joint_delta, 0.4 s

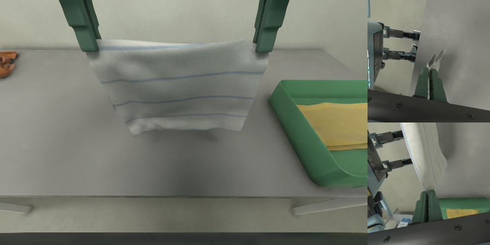R joints 165 23 -99 84 -41 111 -26, 440 -113 289, -27 -6 -96, 96 1 -27, 4. L joints 162 27 -94 86 137 -112 -23, 438 131 291, -27 -1 -96, 96 0 -27, 5. Torso joints 278. Base. Head 0 52. Camera 228 0 372, 62 0 -78, 0 -100 0

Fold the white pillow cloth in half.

R471522487587480429535499 L473537476590481561508499
